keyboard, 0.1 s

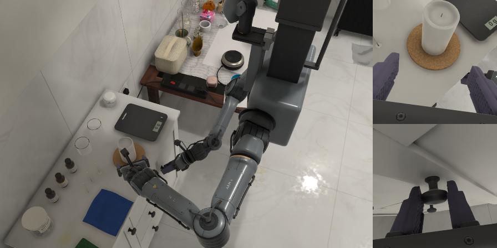R -123 1592 850, -79 61 -11, 28 51 82, 34. L -240 1299 722, -26 68 68, 94 0 35, 94. Base. Camera 1784, -1 82 58, 100 1 0

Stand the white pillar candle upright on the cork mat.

R> a5 w1 e1 x34
